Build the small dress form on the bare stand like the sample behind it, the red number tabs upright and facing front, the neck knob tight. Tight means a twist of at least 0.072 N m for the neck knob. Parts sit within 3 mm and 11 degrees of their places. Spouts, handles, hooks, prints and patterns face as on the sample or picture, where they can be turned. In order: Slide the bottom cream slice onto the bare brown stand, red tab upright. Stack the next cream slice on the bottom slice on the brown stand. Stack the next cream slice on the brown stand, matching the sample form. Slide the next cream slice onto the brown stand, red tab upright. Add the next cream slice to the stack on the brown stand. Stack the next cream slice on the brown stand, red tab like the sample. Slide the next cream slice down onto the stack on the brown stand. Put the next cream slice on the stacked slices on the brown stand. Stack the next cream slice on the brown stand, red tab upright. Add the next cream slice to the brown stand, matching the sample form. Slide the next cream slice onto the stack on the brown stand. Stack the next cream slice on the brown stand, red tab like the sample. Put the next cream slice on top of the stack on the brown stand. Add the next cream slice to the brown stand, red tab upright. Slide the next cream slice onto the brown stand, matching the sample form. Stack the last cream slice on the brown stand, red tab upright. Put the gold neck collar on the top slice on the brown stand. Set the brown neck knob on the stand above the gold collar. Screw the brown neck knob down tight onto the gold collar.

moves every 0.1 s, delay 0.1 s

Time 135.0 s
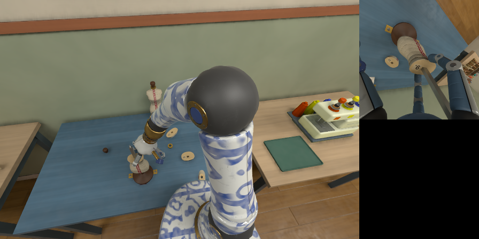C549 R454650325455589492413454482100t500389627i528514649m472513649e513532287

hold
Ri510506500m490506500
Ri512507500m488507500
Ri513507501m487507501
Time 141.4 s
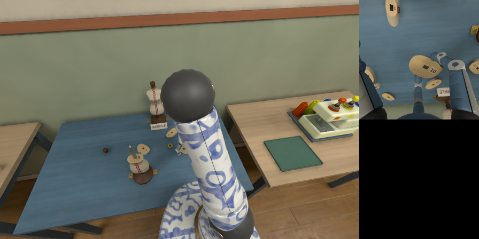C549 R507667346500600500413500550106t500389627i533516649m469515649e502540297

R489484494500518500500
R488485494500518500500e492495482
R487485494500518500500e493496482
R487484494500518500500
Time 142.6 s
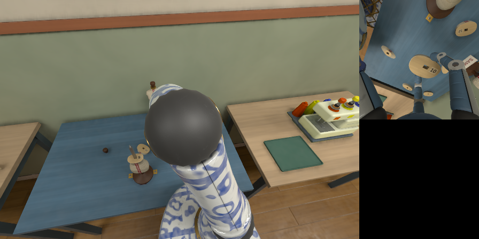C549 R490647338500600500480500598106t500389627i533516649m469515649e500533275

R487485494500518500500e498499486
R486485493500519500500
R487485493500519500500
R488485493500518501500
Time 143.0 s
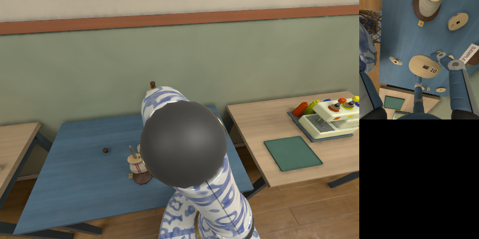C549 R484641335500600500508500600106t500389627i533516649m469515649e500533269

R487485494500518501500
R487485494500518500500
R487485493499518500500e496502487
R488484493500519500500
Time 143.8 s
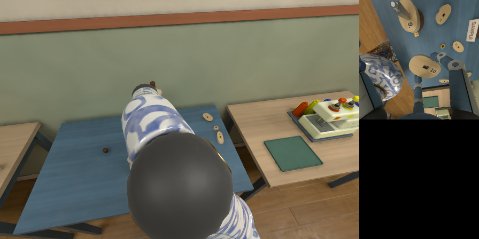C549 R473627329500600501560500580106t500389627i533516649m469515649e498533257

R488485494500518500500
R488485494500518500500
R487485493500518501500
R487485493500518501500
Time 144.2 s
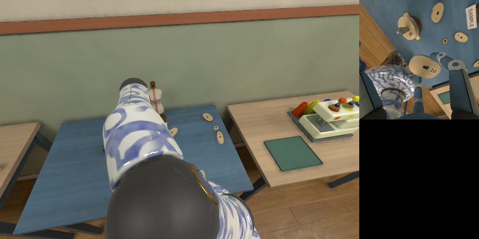C549 R468620326499600501579500561106t500389627i533516649m469515649e495535252

R487486493499518500500
R486488493499518500500
R484489493500519500500
R484491492500518500500
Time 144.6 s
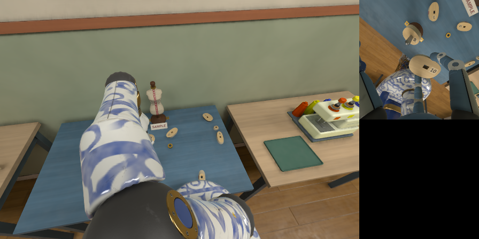C549 R461614323499600501593500536106t500389627i533516649m469515649e489539247

R483494491500516500500
R482497491500512500500
R483500491500506500500
R489500494500502500500
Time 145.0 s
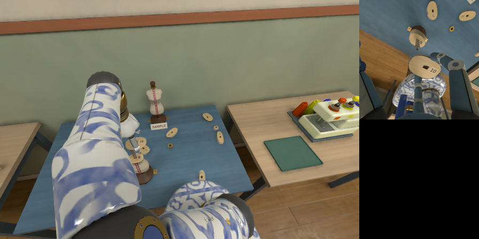C549 R453613319500600501598500518106t500389627i533516649m469515649e485543243

hold
R500500500
hold
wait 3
R493501505
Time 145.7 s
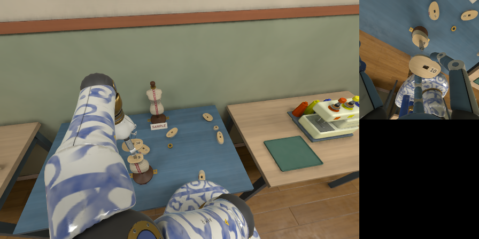C549 R452613318500600501598500518106t500389627i533516649m469515649e484543243

R487502509500501500500
R486504510
R490506508501500499500
R495507504
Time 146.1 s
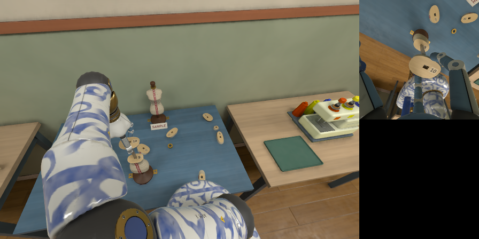C549 R448614322501600501599499517106t500389627i533516649m469515649e479546247

R497508502
R499508501
R500508500
R500507499
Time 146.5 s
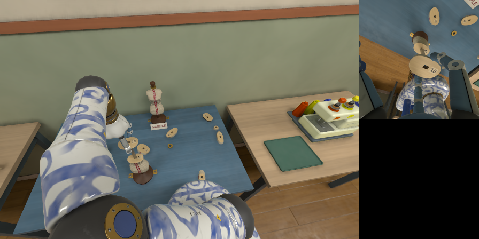C549 R446618323501600502598498517106t500389627i533516649m469515649e478547247

R501506500
hold
hold
hold
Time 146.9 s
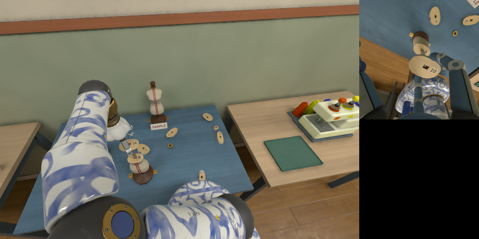C549 R447620323501600502598499517106t500389627i533516649m469515649e478547247

R500506500
R500513500
R499515500500501496500
R498516500501501491500e480518498
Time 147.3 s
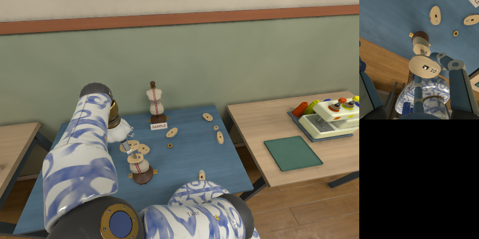C549 R447624323502600502598498517105t500389627i532516649m469515649e475549247

R497519500502500486500e475526497
R497522500503499483500e474530498
R497523500503500482500e474533500
R497525500503500483500e476533501
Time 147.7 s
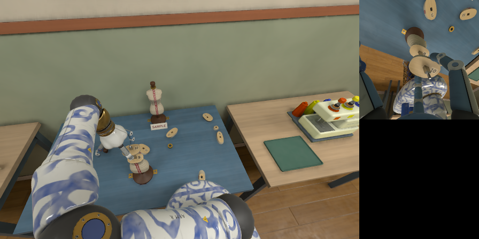C549 R446632323524597505596476517106t500389627i532516649m469515649e464562247

R498528500502500487500e480531502
R499528500501500491500
R500524500501500495500
R500518500
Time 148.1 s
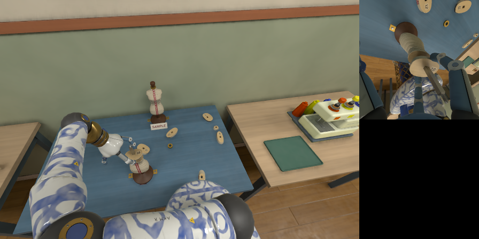C549 R446644322542591507589458515106t500389627i532516649m469516649e457573247

R500509500
hold
hold
Ri509505500m491505500
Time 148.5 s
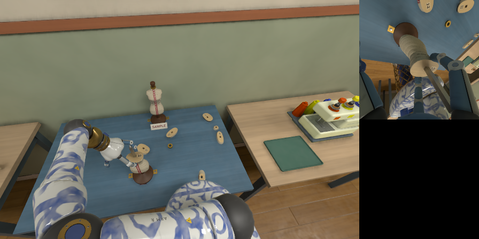C549 R446647323542590508589457515106t500389627i532517649m469516649e457574247

Ri513507500m487507500
Ri513508500m487508500
R500500500499500500500i509506499m491506499
Ri501501498m499502498
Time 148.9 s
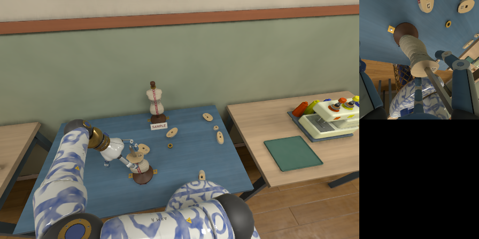C549 R446647322542591507589458515125t500389627i544524649m456523649e457574247

Ri497499498m503500498
Ri496499498
hold
hold
R491491499
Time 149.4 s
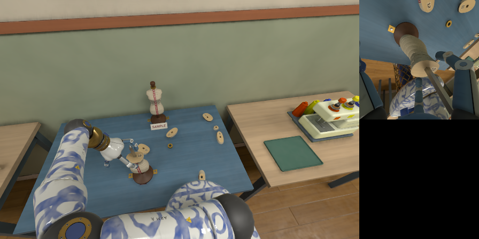C549 R446647322542591507589458516121t500389627i541523647m459523647e457574247

R480482498500499500500
R469480503500495501500
R465482513500490502500
R476489530499486503500
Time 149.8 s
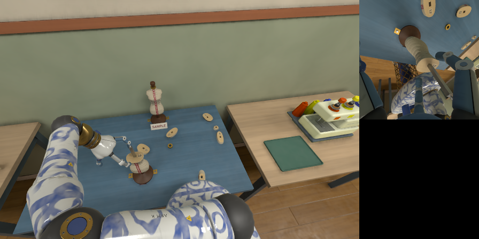C549 R435640324541591510589458520121t500389627i541523647m459523647e456574252

R491496545498484504500
R506503550498483504500e500498527
R517507550499482504500e502495523
R525510547499482504500e505491521
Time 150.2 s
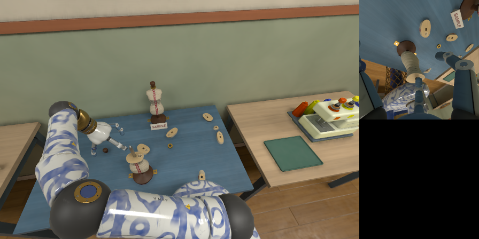C549 R433640342533593516583463542121t500389627i541523647m459523647e456573265

R530512544498482504500e507489521
R534514541498482504500
R536514539498482504500
R538514536498482503500
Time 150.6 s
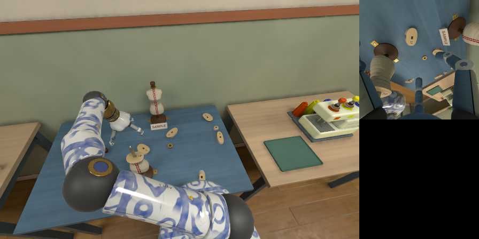C549 R446645361523595520570469564121t500389627i541523647m459523647e460568275

R540515535498482503500
R541515533497483503500
R542514531497483502500e518491533
R543515529497482502500e520493534
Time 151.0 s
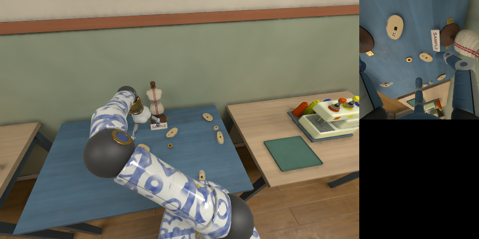C549 R463652376513597520552475582121t500389627i541523647m459523647e467563289

R543515528497482502500
R544514528497483502500
R545514527497483501500
R545514526496482501500
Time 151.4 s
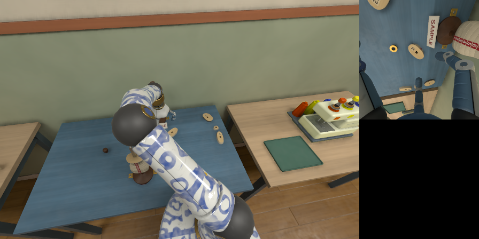C549 R482659388506598518529481594121t500389627i541523647m459523647e479561306

R545514525496482501500
R546514524497483501500e529510535
R546514523497483501500
R547514523496482500500
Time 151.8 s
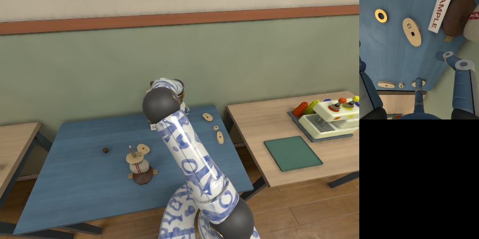C549 R502665399501599513503487599121t500389627i541523647m459523647e492565322

R547513522496483500500
R547514521497483499500
R546514521497483499500
R547514520497483499500
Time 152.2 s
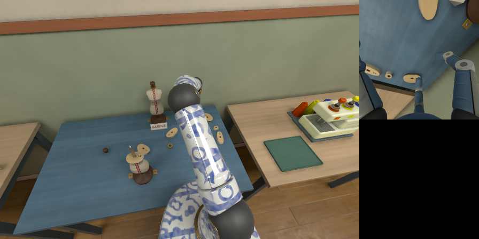C549 R522671409499600507477493597121t500389627i541523647m459523647e508574335

R548514520497483499500
R547515519497483499500e535535520
R544516517497484499500
R535517513499489499500
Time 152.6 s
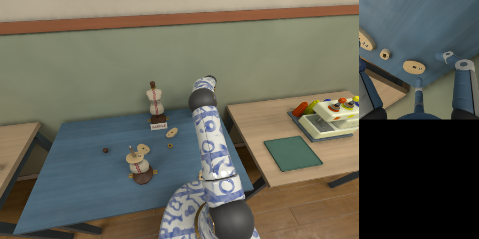C549 R543678417499600501452499588121t500389627i541523647m459523647e524589344

R523515508500494499500
R511509504
hold
hold
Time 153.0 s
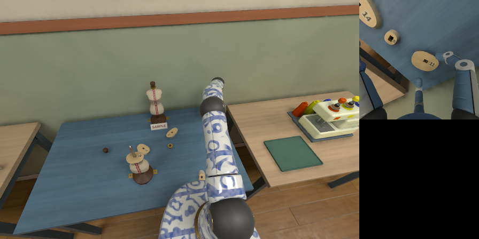C549 R551683420500600500445500584121t500389627i541523647m459523647e530596346

hold
hold
R501510500
R501519500
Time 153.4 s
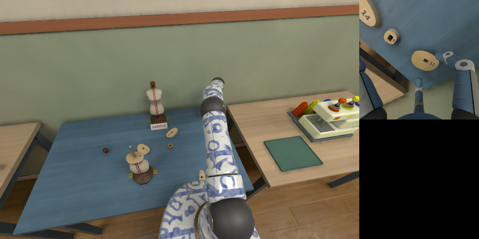C549 R551684420500600500445500584121t500389627i541523647m459523647e530597346

R501519500500499500500
R500514500
R500508500
hold
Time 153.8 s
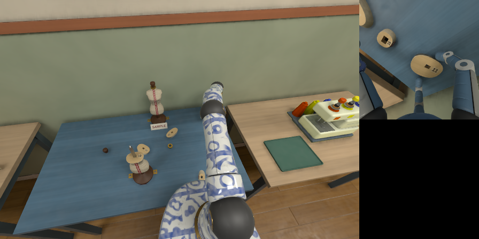C549 R552691420500600500444500583121t500389627i541523647m459523647e530601346

hold
hold
Ri489494500m511494500
Ri494496503m507497503
Ri491495501m510495501
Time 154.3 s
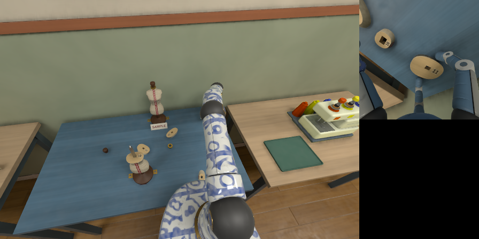C549 R552691420500600500444500583115t500389627i537521647m463521647e530601346

Ri490494500m510495500
Ri487493498m513493498
Ri488495498m512495498
Ri488498499m512498499
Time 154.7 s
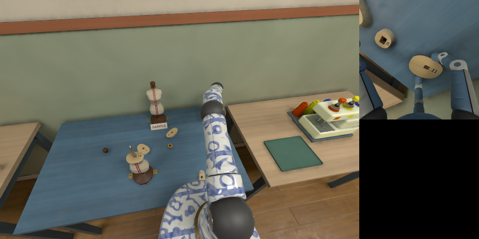C549 R552691420500600500444500583108t500389627i534516649m466516649e530601346

Ri489500499
hold
hold
R495490496500503500500
R488479490500506500500
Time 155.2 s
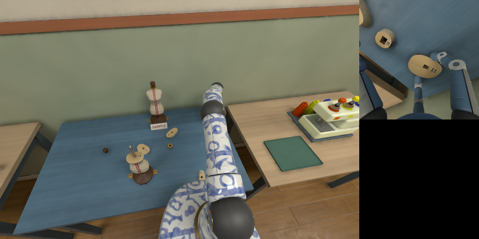C549 R551690419500600500446500584109t500389627i534517649m467516650e529598346

R479471483500510500500
R473469477500515500500
R470469474499518500500e465460481
R468469473499518499500
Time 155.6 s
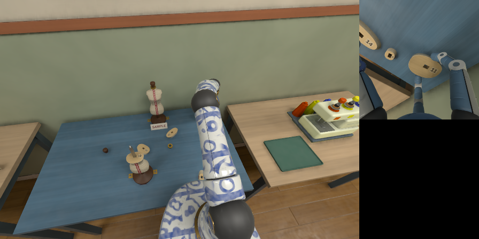C549 R540677410500600501465499593109t500389627i534517649m467516650e516580340

R468471473499518499500
R469471472499519500500
R469471472499518500500
R469471471499518500500
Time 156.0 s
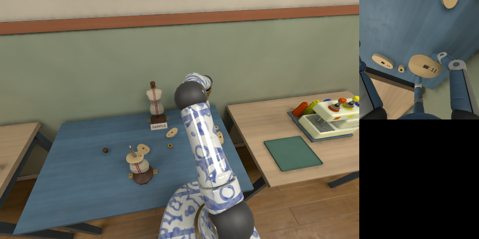C549 R526664398500600501491499600109t500389627i534517649m467516650e504565328

R469472471499518500500
R469471471499518500500
R470471471499518500500
R470472471499519500500e481481466
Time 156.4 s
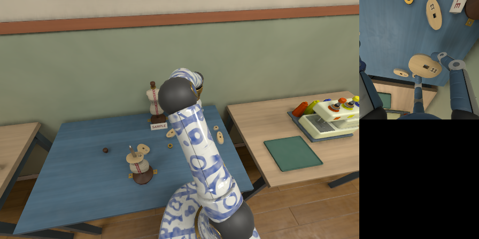C549 R513652386500600501519499598109t500389627i534517649m467516650e496554314

R470472471499519500500
R470472470499518500500
R471472469499518500500
R471472469499518499500
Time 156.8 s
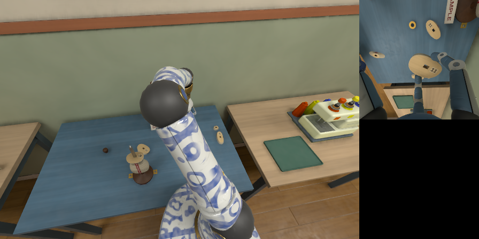C549 R500640373500600501545499589109t500389627i534517649m467516650e491546298

R471473469499518499500
R472474469499518500500e497489465
R472474468499518500500e498490464
R471474468499518500500e501490465
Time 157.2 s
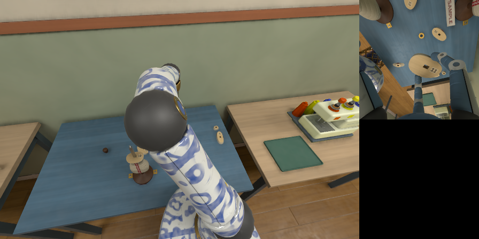C549 R488628359500600500568500573109t500389627i534517649m467516650e490540281

R471476467499518500500e503491467
R472477467499518500500e503493468
R471479466499518500500e503496468
R470481465500518500500e501498469
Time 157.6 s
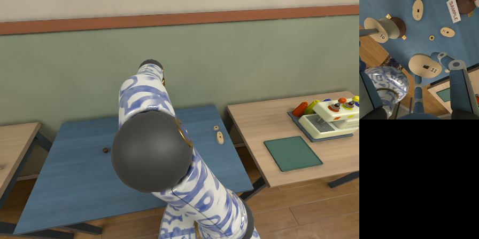C549 R475618344500600500585500552109t500389627i534517649m467516650e491537267

R470484464500518500500e499500469
R469487462499518500500e496503470
R469492463499518500500
R469496465499517500500
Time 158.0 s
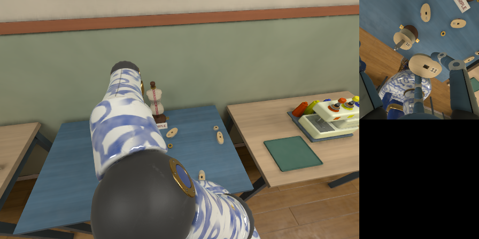C549 R461612328500600500596500527109t500389627i534517649m467516650e490538252

R474500470499511500500
R481503479499505500500
R490502490
R497501497
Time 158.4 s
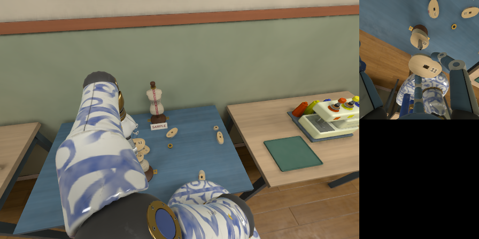C549 R453613318500600499599500516109t500389627i534517649m467516650e488541246

R500500500500500501500
hold
hold
R500500500
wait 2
R493501505
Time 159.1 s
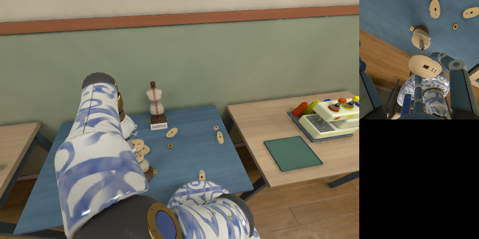C549 R453613318499600499599501516109t500389627i534517649m467516650e488540246

R487502510499500499500
R487504511
R490506508
R494507504
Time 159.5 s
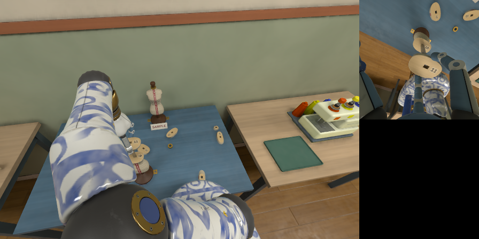C549 R448614321501600498599499516109t500389627i534517649m467516650e482543250

R497508502
R499509501
R500508500
R501507500
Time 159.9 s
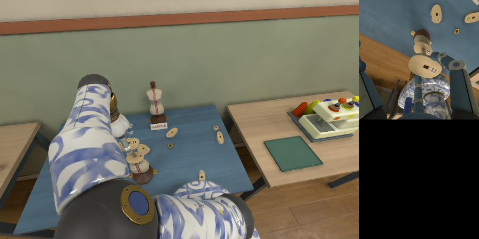C549 R447618322501600498599500516109t500389627i534517649m467516650e481544251

R501506500
hold
hold
R500500499
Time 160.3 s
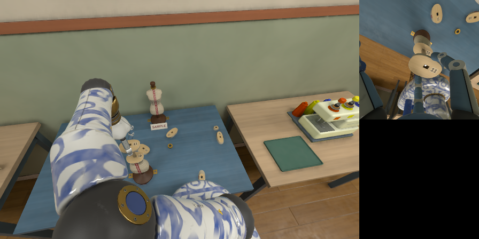C549 R447620322500600498599500516109t500389627i534517649m467516650e480545251

hold
R500501500
R500506501
R500511500
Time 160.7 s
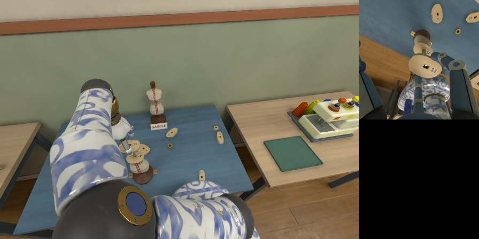C549 R447621322500600498599500516109t500389627i534517649m467516650e480545251

R499514500500500496500
R499514500501500492500
R498518500502500487500
R498520499502500484500
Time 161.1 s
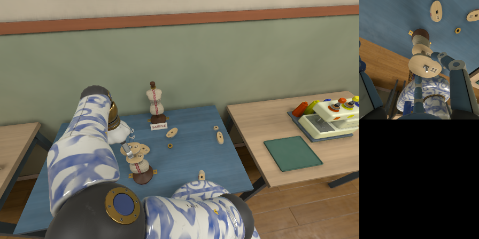C549 R446627322509600499598491516109t500389627i534517649m467516650e473551250

R497523500502500483500
R498523500503500483500
R499522500502500485500e476533499
R499522500502500488500
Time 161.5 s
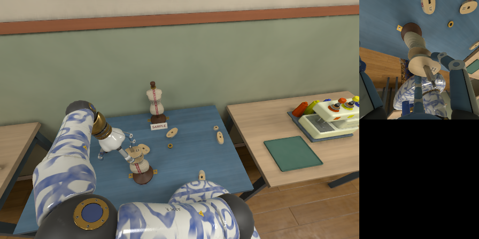C549 R446637322534594503593466515108t500389627i534517649m467516650e462564250

R500520500501500493500
R500515500
R500508500
R500503500
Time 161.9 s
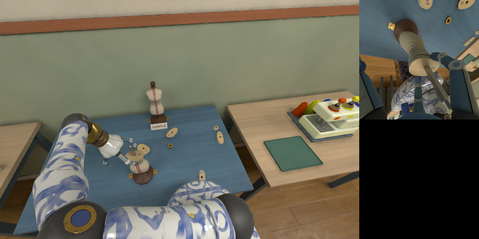C549 R446644322542591503589458515109t500389627i534518649m467516650e458570251

hold
hold
Ri510506500m490506500
Ri516509501m484509501
Ri516509500m484509500
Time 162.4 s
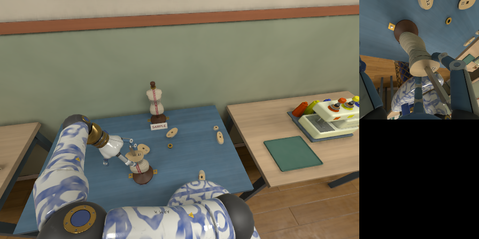C549 R446645322542591504589458515118t500389627i540522650m461521650e458570250

Ri516510499m484510499
Ri510507497m490507497
Rm493506497
Ri502502498m498503498
